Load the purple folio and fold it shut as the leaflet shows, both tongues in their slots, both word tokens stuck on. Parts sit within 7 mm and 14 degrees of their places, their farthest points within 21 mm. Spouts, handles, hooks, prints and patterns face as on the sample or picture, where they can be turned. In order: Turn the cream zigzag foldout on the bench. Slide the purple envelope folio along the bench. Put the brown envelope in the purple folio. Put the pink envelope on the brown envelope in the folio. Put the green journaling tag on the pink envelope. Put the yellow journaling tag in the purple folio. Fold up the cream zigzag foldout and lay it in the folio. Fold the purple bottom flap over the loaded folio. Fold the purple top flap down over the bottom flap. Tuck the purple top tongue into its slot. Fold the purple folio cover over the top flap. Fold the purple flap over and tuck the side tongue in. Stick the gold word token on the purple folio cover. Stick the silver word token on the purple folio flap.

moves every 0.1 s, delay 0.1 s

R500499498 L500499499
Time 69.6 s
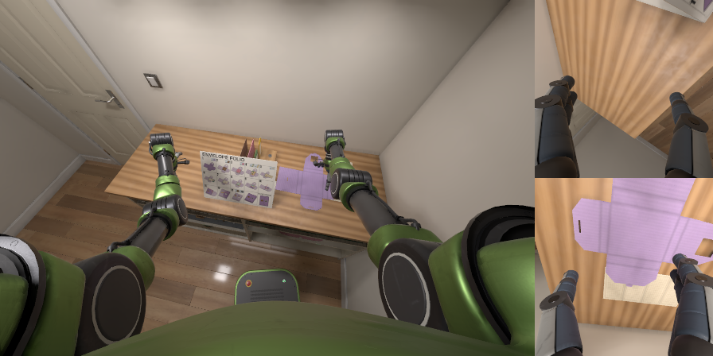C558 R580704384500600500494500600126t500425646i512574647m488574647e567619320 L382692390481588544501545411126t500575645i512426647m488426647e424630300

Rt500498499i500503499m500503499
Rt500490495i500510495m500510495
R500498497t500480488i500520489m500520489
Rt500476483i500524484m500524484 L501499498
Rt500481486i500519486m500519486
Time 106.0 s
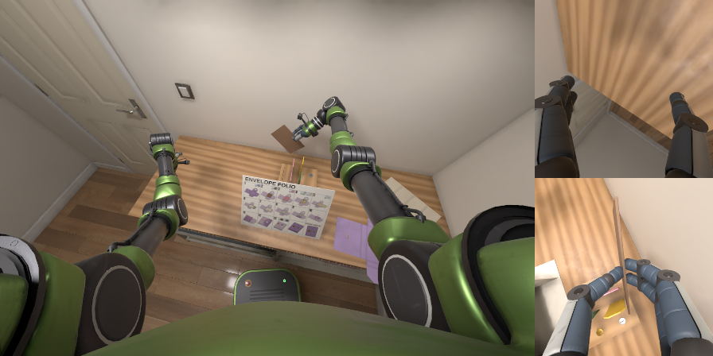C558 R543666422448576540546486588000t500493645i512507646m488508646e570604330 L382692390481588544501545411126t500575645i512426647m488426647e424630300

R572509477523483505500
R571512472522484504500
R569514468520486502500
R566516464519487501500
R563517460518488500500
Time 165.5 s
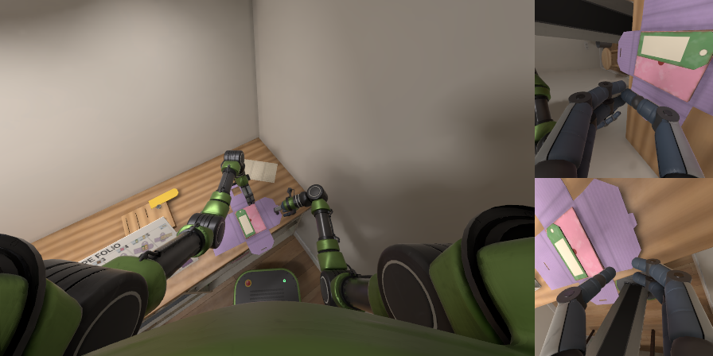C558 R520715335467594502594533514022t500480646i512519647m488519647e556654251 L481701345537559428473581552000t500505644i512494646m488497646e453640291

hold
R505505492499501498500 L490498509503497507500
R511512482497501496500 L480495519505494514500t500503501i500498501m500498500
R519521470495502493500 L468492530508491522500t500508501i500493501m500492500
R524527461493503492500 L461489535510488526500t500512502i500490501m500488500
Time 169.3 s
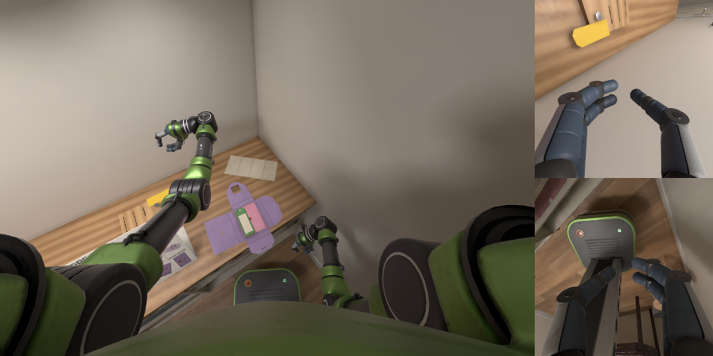C558 R546746295496597475600506507022t500480646i512519647m488519647e554654235 L386649390426565487436424484017t500518646i512483646m488484646e443623313

R500530499e501527504 L500530499e500524501
R500527499e500526503 L501527499e500524501
R500525499e500526502 L501525499e500524501
R500525499e500526502 L500524498e500524501
R500526499e500526503 L500525498e500524501
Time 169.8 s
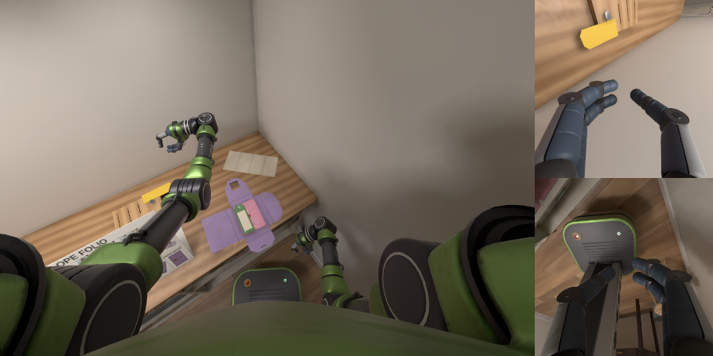C558 R546747295496597475600506507022t500480646i512519647m488519647e554654235 L386650390426565487436424484017t500518646i512483646m488484646e443622313

R500525499e500526502 L500524498e500524501
R501524500e500526502 L500523499e500524501
R501524500e500526502 L500524499e500524501
R500524499e500526502 L500524499e500524501
R500526499e500526502 L500525499e500524501
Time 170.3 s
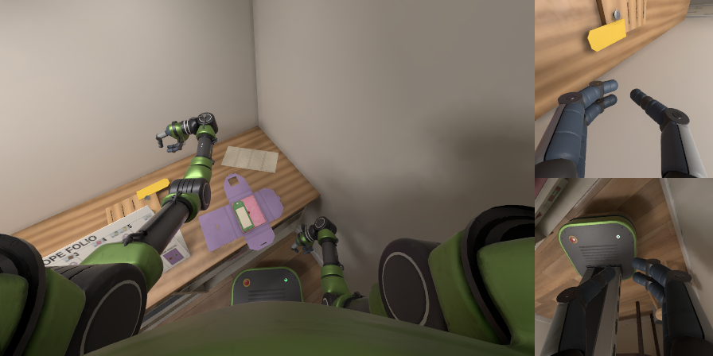C558 R546747295496597475600506507022t500480646i512519647m488519647e554653235 L386650390426565487436424484017t500518646i512483646m488484646e443621313

R500525499e500526502 L500524499e500524501
R500526499e500526502 L500525499e500524501
R500524500e500526502 L500524499e500524501
R500525499e500526502 L500525499e500525501
R500525500e500526502 L500525499e500525501
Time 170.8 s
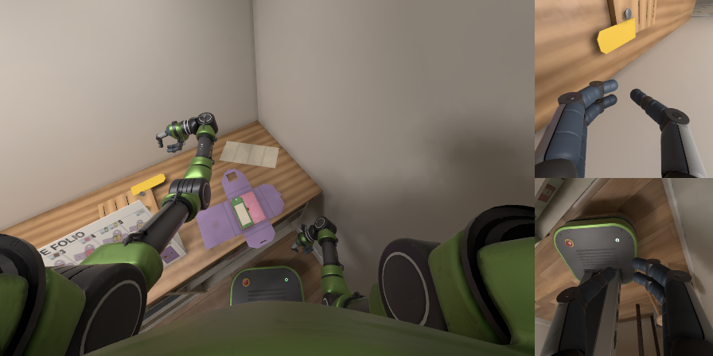C558 R546747295496597475600506507022t500480646i512519647m488519647e554653235 L386650390426565487436424484017t500518646i512483646m488484646e443621313

R500525499e500526502 L500525498e500525501
R500525499e500526502 L500524498e500524501
R500524499e500525501 L500523499e500524501
R500524499e500526501 L500524499e500524501
R500525499e500526502 L500525499e500525501
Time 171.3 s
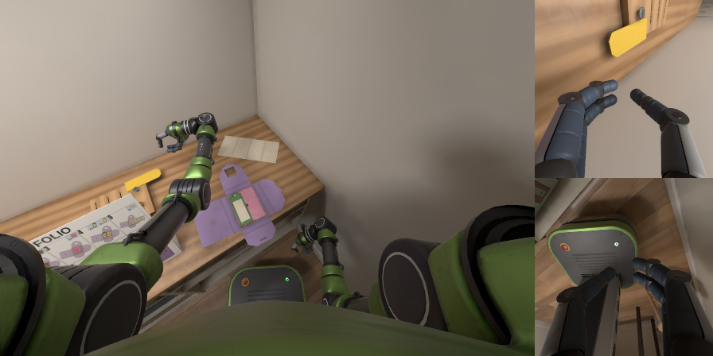C558 R546747295496597475600506507022t500480646i512519647m488519647e554654235 L386650390426565487436424484017t500518646i512483646m488484646e443622313

R500525499e500526502 L501525499e500525501
R500526499e500526502 L501525499e500525501
R500524500e500526501 L500523499e500525501
R500521500e500526500 L500520499e500525501
R500516500e500522499 L500516499e500522500
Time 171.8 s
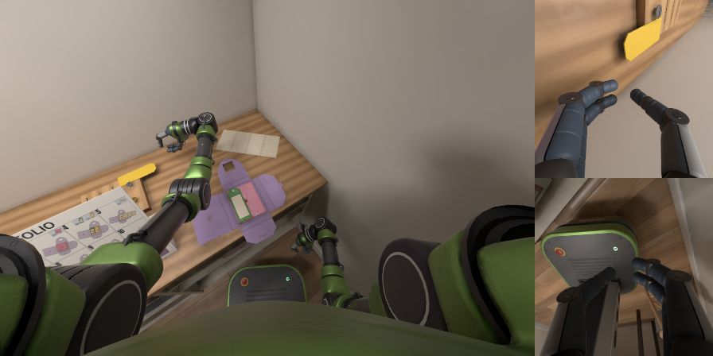C558 R546747295496597475600506507022t500480646i512519647m488519647e554653235 L386650390426565487436424484017t500518646i512483646m488484646e443621313

R500510499e500515500 L500511498e500514500
R500505499e500507501 Le500506501
L500501499
hold
hold
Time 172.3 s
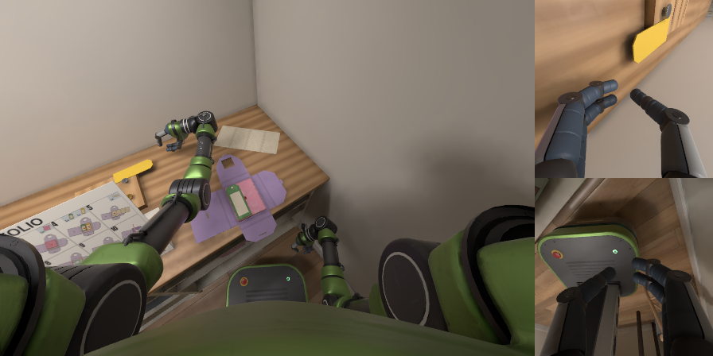C558 R546745295496597475600506507022t500480646i512519647m488519647e554653235 L386649390426565487436424484017t500518646i512483646m488484646e443621313

hold
L496503493499498501500
L490507486498497502500
L483513479497495504500
L480516476497495505500
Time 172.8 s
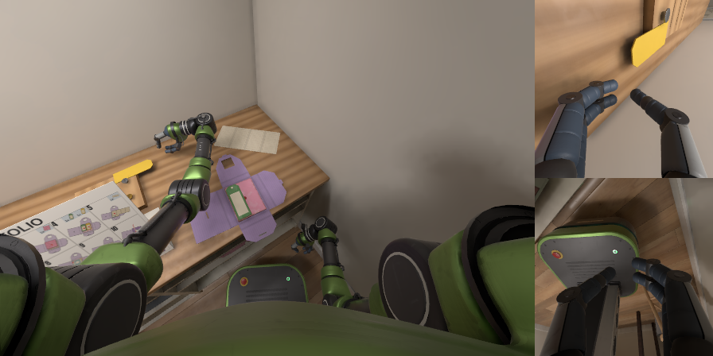C558 R546746295496597475600506507022t500480646i512519647m488519647e554653235 L383651386425564483439423484017t500518646i512483646m488484646e442623312

L482515479497495504500
L487513484
L492507490499498501500
L496504494
hold
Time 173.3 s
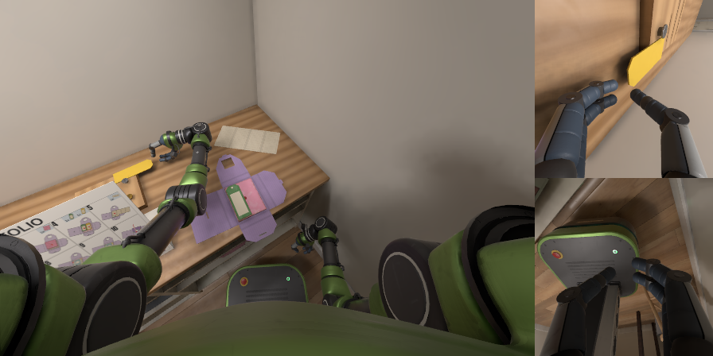C558 R546746296496597475600506507022t500480646i512519647m488519647e554653235 L377656380423560478442420483017t500518646i512483646m488484646e439625310

hold
hold
L497503496
L493506492
L489508490500501500500
L488508489
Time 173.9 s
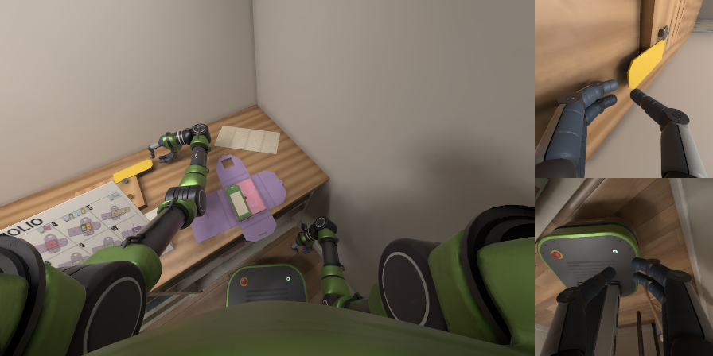C558 R546746295496597475600506507022t500480646i512519647m488519647e554653235 L376657379423560478442420483017t500518646i512483646m488484646e439626309

L489506491
L491504492
L492501493
L491501493
L490500492
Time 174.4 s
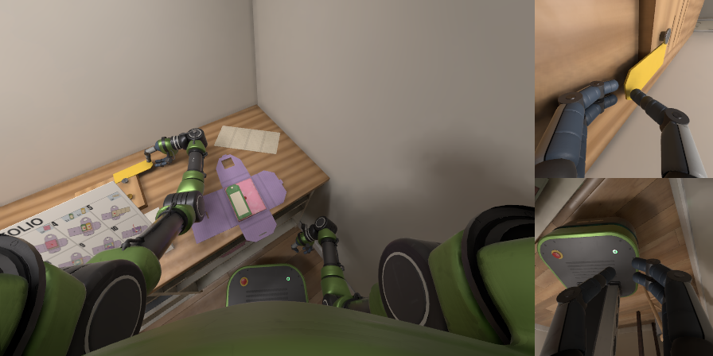C558 R546746296496597475600506507022t500480646i512519647m488519647e554653235 L371660375423560478442420483016t500518646i512484646m488484646e437630305

L491500493i500499501
L494500495
L497500497m500499501
hold
Lt500496500i500504500m500503500
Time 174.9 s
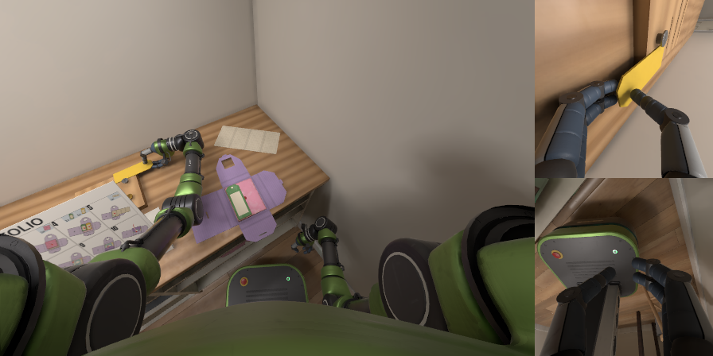C558 R546746296496597475600506507022t500480646i512519647m488519647e554653235 L369660373423560478442420484016t500518646i512484647m488484647e436631303

Lt500495500i500505500m500505500
Lt500495500i500506500m500505500
Lt500495500i500506500m500505500
Lt500495500i500506500m500505500
Lt500499500i500506500m500506500
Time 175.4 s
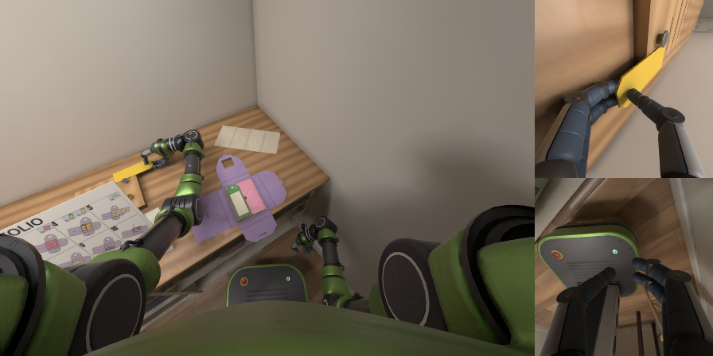C558 R546746296496597475600506507022t500480646i512519647m488519647e554653235 L369660373423560478442420484005t500512646i512490647m488489647e436631303

Lt500497499i500503499m500502499
Lt500492496i500506497m500505497
Lt500486493i500508495m500508495
Lt500486493i500509495m500509495
Lt500487494m500509496
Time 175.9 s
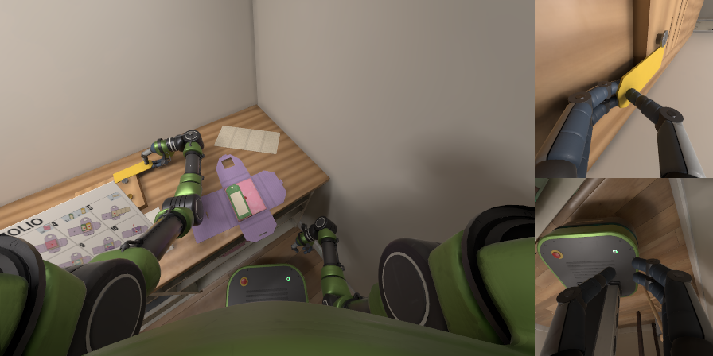C558 R546746296496597475600506507022t500480646i512519647m488519647e554653235 L369660373423560478442420484001t500510645i512492647m488491646e436631303

Lt500488495i500509496
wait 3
L502498502
L504496505
L505494508
L506492509
L507487509
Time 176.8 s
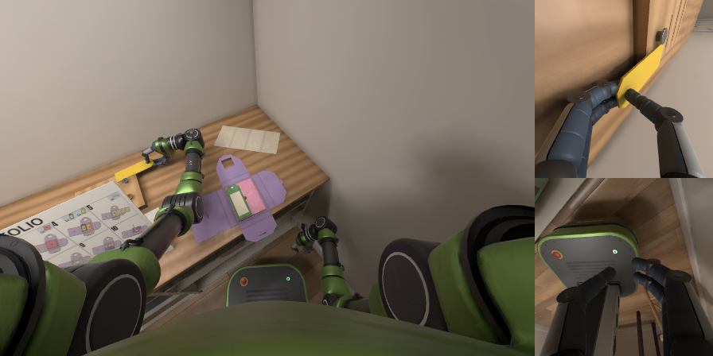C558 R546746296496597475600506507022t500480646i512519647m488519647e554653235 L370659375423560478442420484000t500509644i512492646m488491646e436629305

L509481509
L509477509
L510475508
L510474508
L510474508
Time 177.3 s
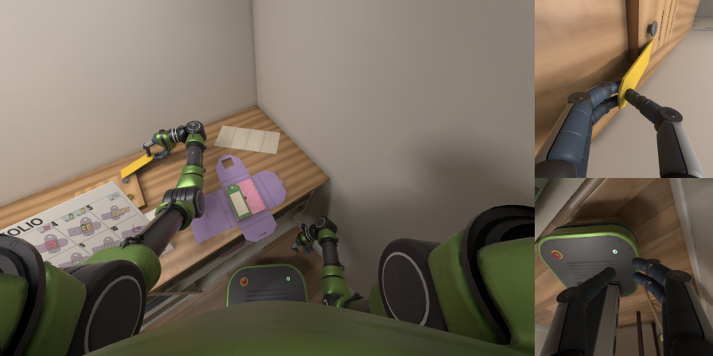C558 R546746296496597475600506507022t500480646i512519647m488519647e554653235 L373651379423560478442420484000t500509644i512493646m488492646e438626308

L509477508
L508479506
L506485504
L503491502
hold
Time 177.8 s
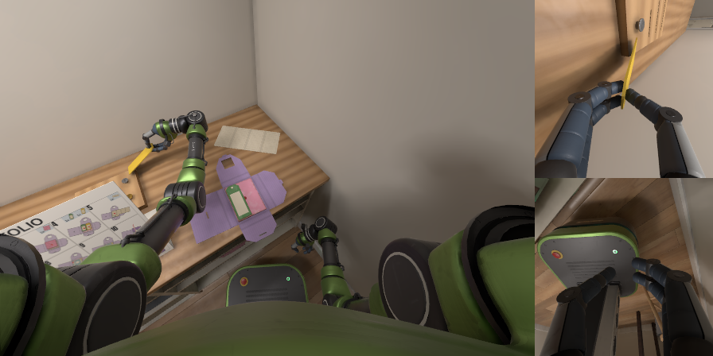C558 R546746295496597475600506507022t500480646i512519647m488519647e554653235 L377642383423560478442420484000t500509645i512494646m488493645e439623312

hold
hold
R500499499 L501498499
R500496499e500497502 L501495499e500495501
R500491499e500492502 L501490499e500490501
R500485500e500486502 L500485499e500484501
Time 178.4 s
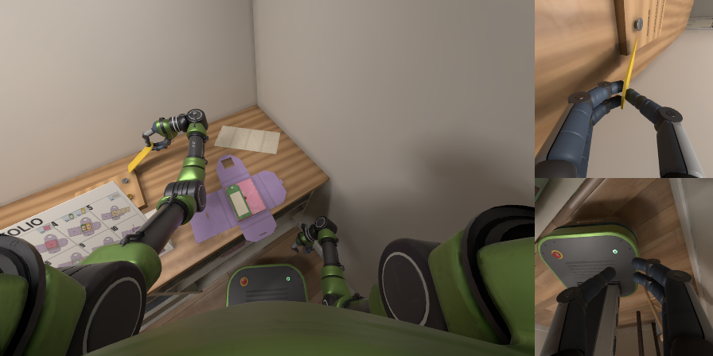C558 R546745295496597475600506507022t500480646i512519647m488519647e554652234 L377641383423560478442420484000t500509645i512494646m488493645e439622312

R500480500e500481502 L500480498e500479501
R500476500e500477502 L500475498e500475501
R500472499e500474501 L500471499e500473501
R501467499e500474499 L500467499e500472501
R501469499e500474500 L500468499e500472501
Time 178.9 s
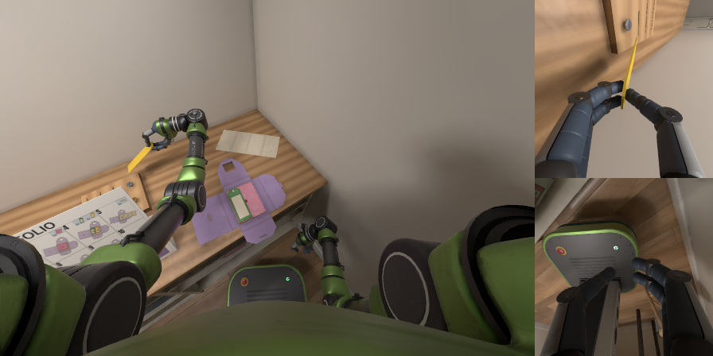C558 R546745295496597475600506507022t500480646i512519647m488519647e554651234 L377640383423560478442420484000t500509645i512494646m488493645e439622312

R500471500e500474501 L500470499e500473501
R500475500e501475502 L500474499e500473501
R500475500e500475502 L500474499e500473501
R500474499e500475502 L500474499e500473501
R500473499e500474501 L501472499e500473501
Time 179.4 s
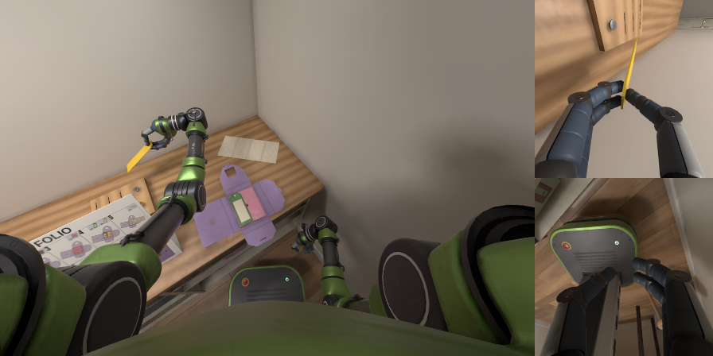C558 R546744295496597475600506507022t500480646i512519647m488519647e554651234 L377639383423560478442420484000t500509645i512494646m488493645e439622312

R500474499e500474502 L501473498e500473501
R500473499e500474502 L501473498e500473501
R500474500e500474503 L500474499e500473501
R500473500e500475502 L500473499e500473502
R500475499e500475502 L500474499e500473502
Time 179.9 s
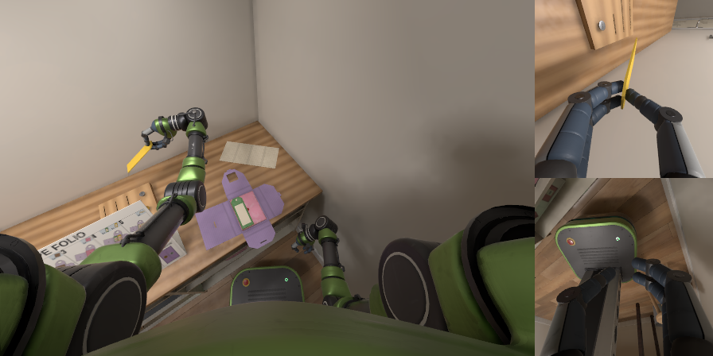C558 R546744295496597475600506507022t500480646i512519647m488519647e554651234 L377639383423560478442420484000t500509645i512494646m488493645e439622312

R500474499e500475502 L500473499e500473501
R500475499e500475502 L500474499e500473501
R500474499e500475502 L500474499e500473501
R500474499e500475502 L500474498e500473501
R501474499e500474502 L500473498e500473501
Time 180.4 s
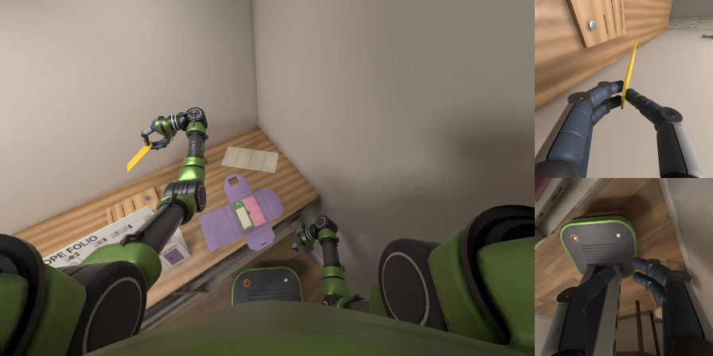C558 R546744295496597475600506507022t500480646i512519647m488519647e554651234 L377639383423560478442420484000t500509645i512494646m488493645e439622312

R501473499e500474502 L500472498e500472501
R500473500e500474502 L500472499e500472502
R500474500e501475503 L501474499e500472502
R500475499e501475503 L501475499e500473502
R500474499e500475502 L501474499e500473501
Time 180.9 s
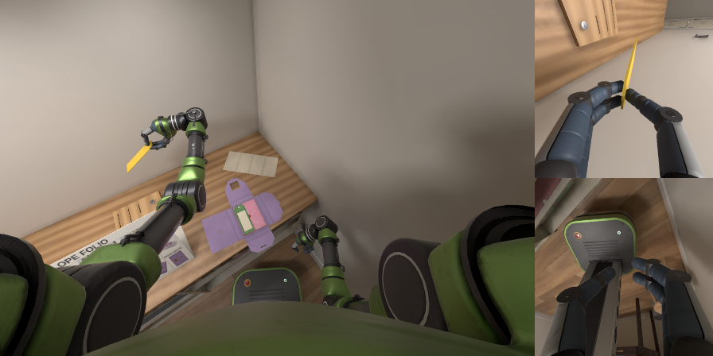C558 R546744296496597475600506507022t500480646i512519647m488519647e554651234 L377639383423560478442420484000t500509645i512494646m488493645e439622312

R500474499e500475502 L500473499e500473501
R500476499e500475503 L500475498e500473501
R500480499e501475505 L500479498e500473501
R500485499e501480505 L500484498e500478501
R500490499e501487504 L500490499e500485502
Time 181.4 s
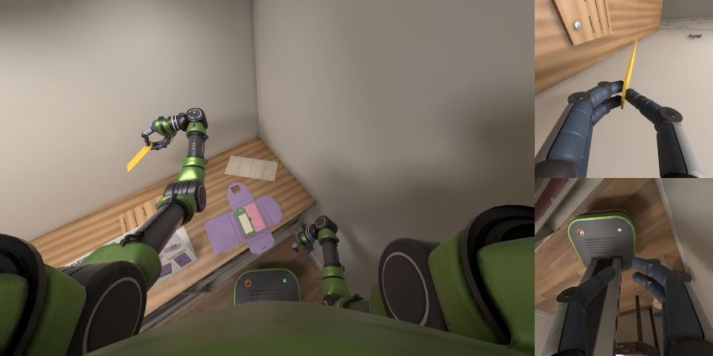C558 R546745295496597475600506507022t500480646i512519647m488519647e554652234 L377641383423560478442420484000t500509645i512494646m488493645e439622312

R500495499
hold
hold
hold
L509509495498501494500
L519521493496502487500
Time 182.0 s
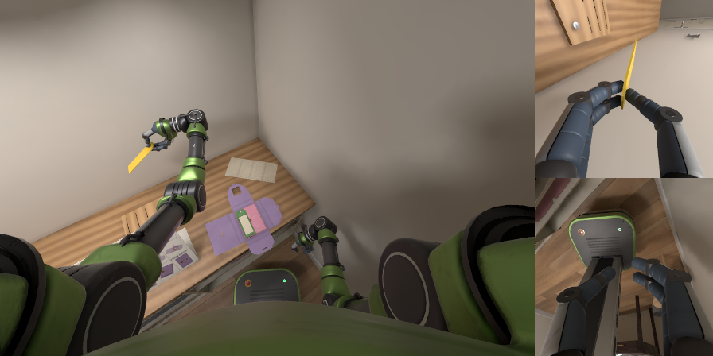C558 R546746295496597475600506507022t500480646i512519647m488519647e554653234 L377641383423560478442420484000t500509645i512494646m488493645e439623312

L533534491493504479500
L545541492492506473500
L554543493492508470500
L559543493492510469500
L562539493492511469500
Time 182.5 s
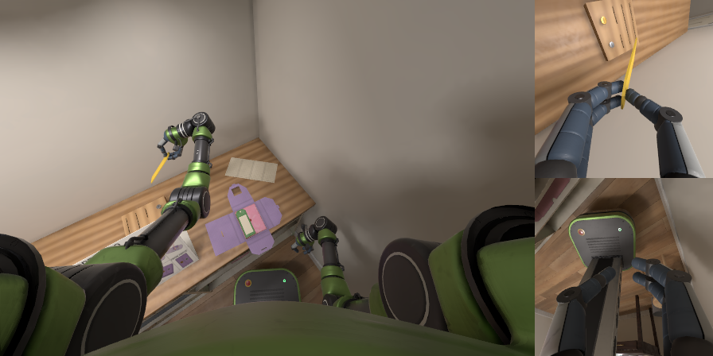C558 R546746295496597475600506507022t500480646i512519647m488519647e554653234 L392656380443579476420441495000t500509645i512494646m488493645e443627308

L564537492492512469500
L565534491492513469500m500506498
L566532489492513469500
L566529487492514469500
L565527484492514470500
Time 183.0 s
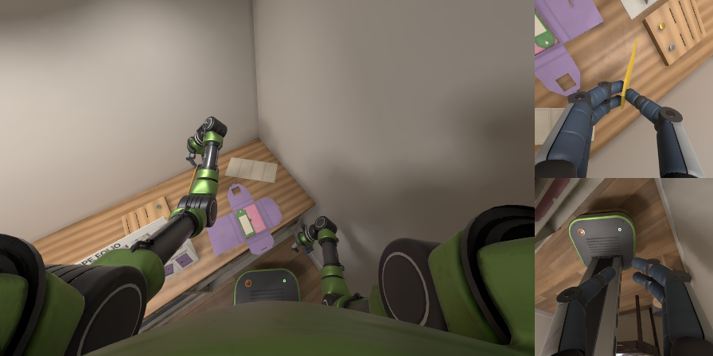C558 R546746295496597475600506507022t500480646i512519647m488519647e554653234 L424675377483594472402488519000t500509644i512494646m488493645e448632302

L565525481492515470500
L564524478492515470500
L562523474493515469500
L560523471493514469500
L558523468493513469500
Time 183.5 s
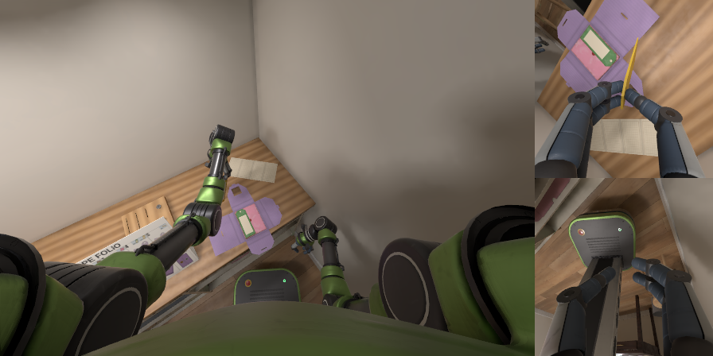C558 R546746295496597475600506507022t500480646i512519647m488519647e554653234 L450685369514591461412530538000t500509644i512494646m488493645e451636298

L556524465492512469500
L552526460492509468500
L547527458492506469500
L536523463494503474500
L525518471495501480500
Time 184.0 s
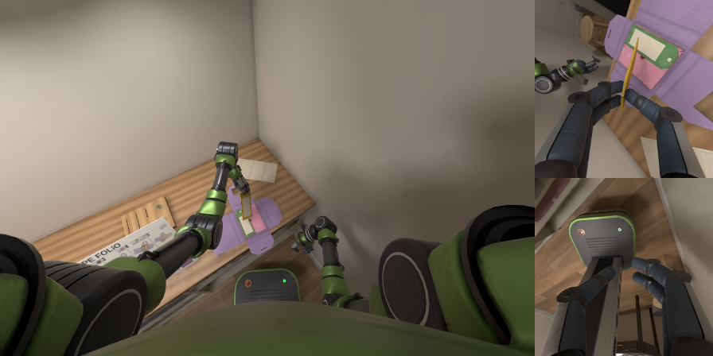C558 R546746296496597475600506507022t500480646i512519647m488519647e554653235 L477697351548569445446572544000t500509644i512494646m488493646e451642287

L514512482497500488500
L507507489498499493500
L503503495
hold
hold
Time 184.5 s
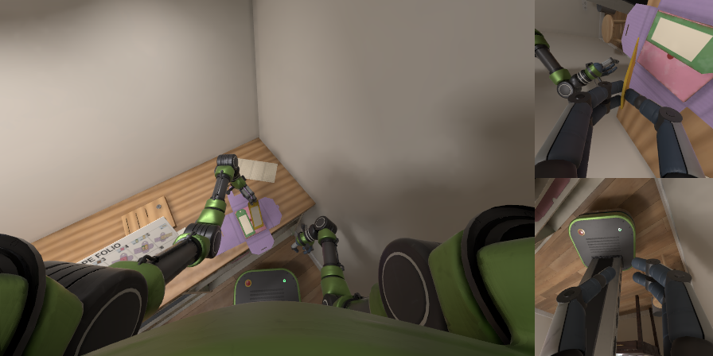C558 R546746296496597475600506507022t500480646i512519647m488519647e554653235 L483701345558559443458581541000t500509644i512494646m488493646e450644284

hold
L500506499t500491496i500506498m500505498
L501512499t500492497i500504499m500504499
L501516499t500493497m500503499
L501517500501500501500t500494497i500503499
L498516502502500502500m500503499
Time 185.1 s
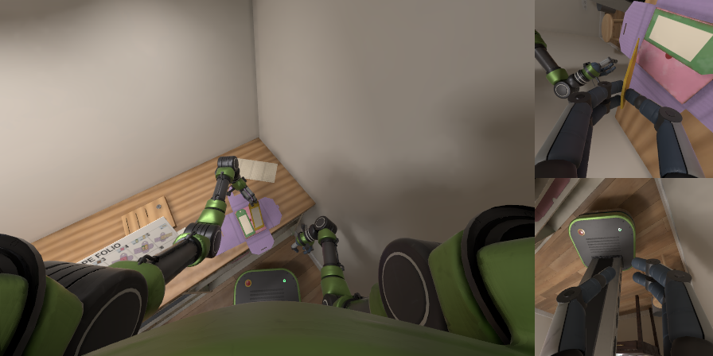C558 R546746296496597475600506507022t500480646i512519647m488519647e554653235 L483705345558558443458581541000t500509645i512493646m488492646e450644285

L496515504503500503500t500495498
L493514505504500503500m500502499
L492514506504500504500i500503499
L492515506504500504500
L493515506504500504500i500502499m500502500
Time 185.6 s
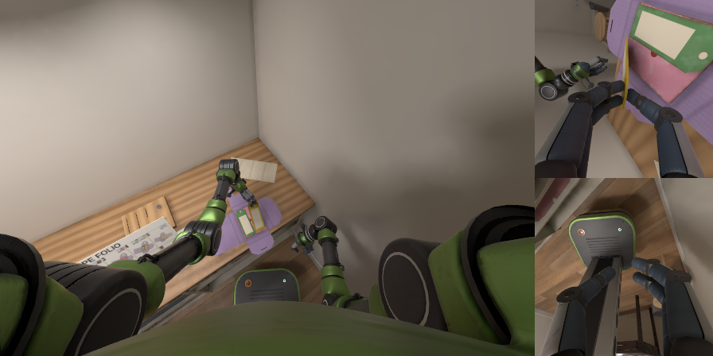C558 R546746296496597475600506507022t500480646i512519647m488519647e554653235 L481712347555563445455578544000t500509645i512493646m488492646e450643286

L494515505505500504500
L495515504505500505500
L495516503505500505500
L496516503504500504500
L496516503504500504500
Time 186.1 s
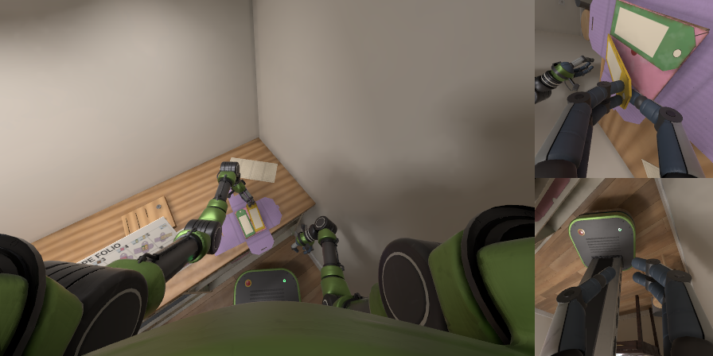C558 R546746296496597475600506507022t500480646i512519647m488519647e554653235 L478720350551570450450571549001t500510645i512493646m488492646e451642287

L496516503505500504500
L497516502505500504500
L497514501504500504500
L498510500503500503500
L499506500i500503500m500501500
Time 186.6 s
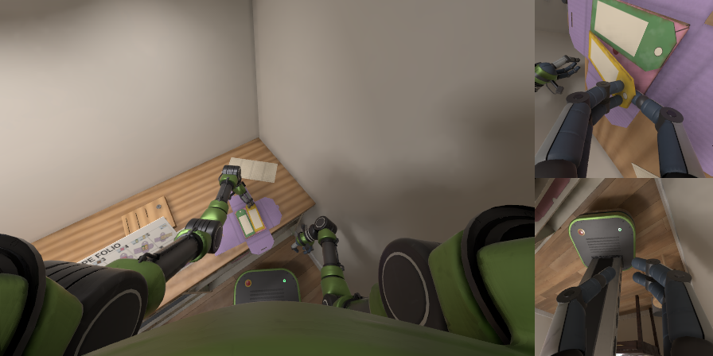C558 R546746296496597475600506507022t500480646i512519647m488519647e554653235 L477727351547575453447566553004t500513647i512492646m488492646e451642288

hold
hold
L500501499
hold
hold
hold
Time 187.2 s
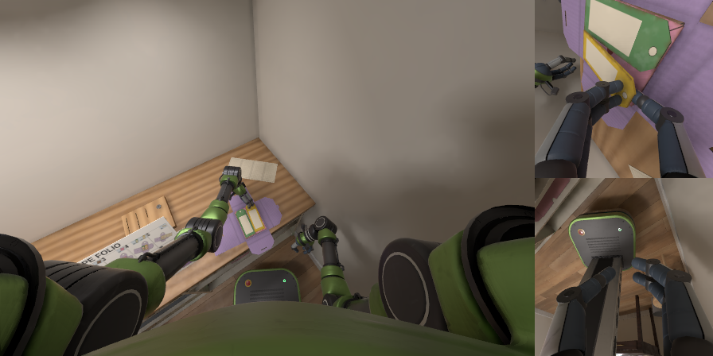C558 R546746296496597475600506507022t500480646i512519647m488519647e554653235 L477728352546576454446565553006t500514647i512491646m488491646e451642288

L500500499502498501500
L499500499502497501500
L498500499501496501500
L498500498501496501500t500493497i500503499m500502499
L499499499504497504500t500498499i500502499m500502499
L500499498507498507500t500502500i500501499m500501499
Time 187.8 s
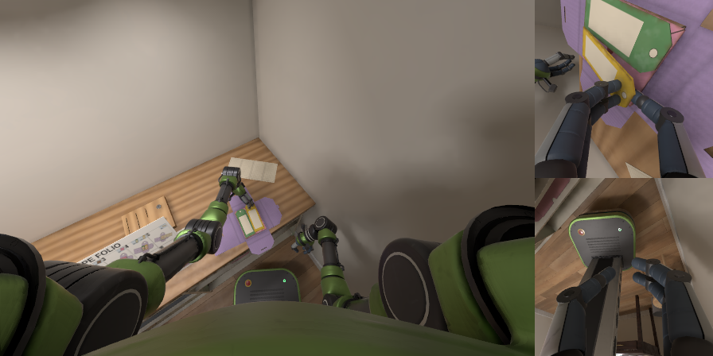C558 R546746296496597475600506507022t500480646i512519647m488519647e554653235 L476728352547577457443564551008t500513647i512488648m488489647e451643286

L501498498509499509500t500503500i500500499m500499500
L502499497509500510500t500503500i500498499m500497500
L502499498509500510500t500503500i500497500m500496500
L502500498509500510500i500497500
L501500498509500510500m500497500
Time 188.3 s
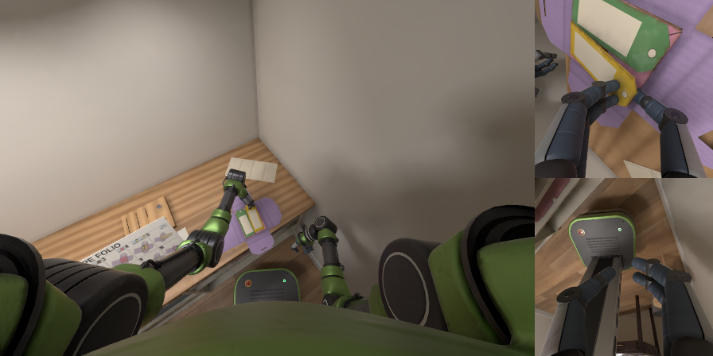C558 R546746296496597475600506507022t500480646i512519647m488519647e554653235 L476728352536588468434548558017t500520647i512485647m488485647e453647277

L501500498509500510500t500500499m500499500
L500500499508500509500
L499500500507500508500
L496499503505500505500
L494496505503500503500t500501499i500496500m500497500
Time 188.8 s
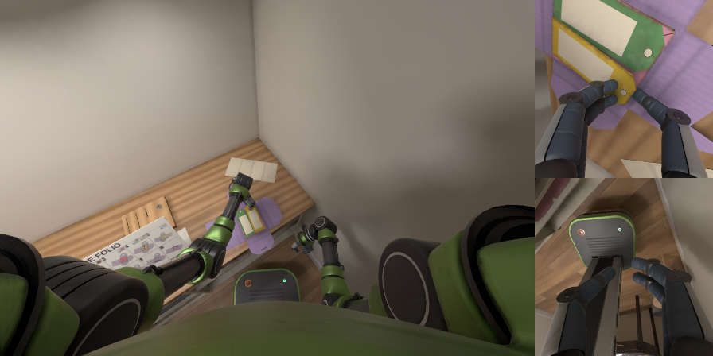C558 R546746296496597475600506507022t500480646i512519647m488519647e554653235 L476728352524594478429533562019t500521647i512484647m488484647e454649272

L493487505i500497500
L493477505t500501500
L494473503t500499500
L496475502
L497482501
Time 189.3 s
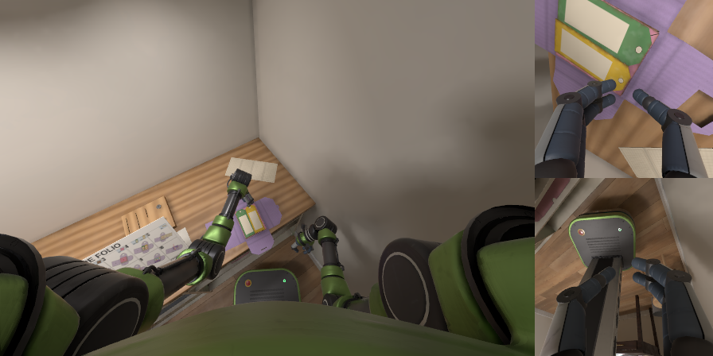C558 R546746296496597475600506507022t500480646i512519647m488519647e554653235 L473720354523595479429531563022t500521646i512481647m488481647e453649271

L499489500
L499495500
hold
hold
hold
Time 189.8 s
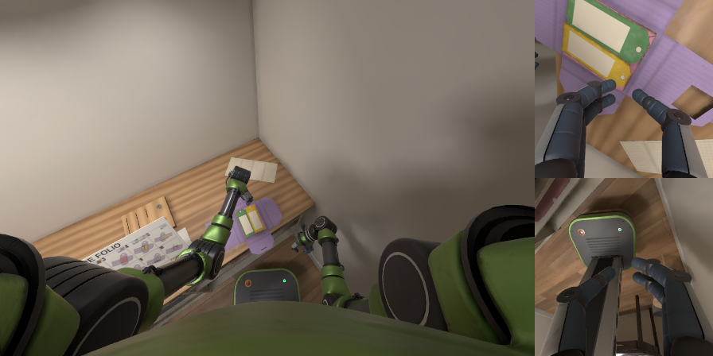C558 R546746296496597475600506507022t500480646i512519647m488519647e554653235 L473717355523595479429531563022t500520646i512481647m488481647e453649271

L499497497500492501500
L498496494500484501500
L500496489499477501500
L503497483499473501500
L509500475499472500500
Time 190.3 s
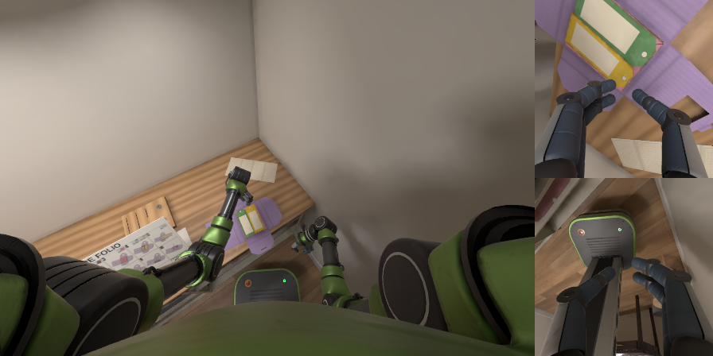C558 R546746296496597475600506507022t500480646i512519647m488519647e554653235 L473716352526595484416530544022t500520646i512481647m488481647e453650269

L513504467500471500500
L516509459500472500500
L516512454500472500500
L511513460501476501500
L505511469501481503500
